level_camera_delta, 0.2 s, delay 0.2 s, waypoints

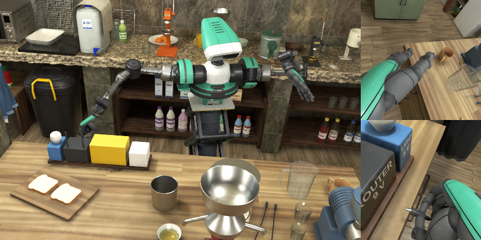R -469 1171 1625, 12 91 -41, -98 16 7, 0, tips 19 36 106, 19 56 108, 7 45 63, -10 43 56, -22 42 51. L 607 874 1655, -40 59 -71, -91 -34 24, 48, tips 69 -87 87, 34 -144 97, 5 -157 98, -23 -148 94, -49 -123 83. Base. Camera 1209, 2 54 84, 100 -3 0

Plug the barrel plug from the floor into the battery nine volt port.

R492503499498501500500t501510493i502489492m500501499r501499500l500500499 L501500500500500500500i500498497l500499499 B500500500
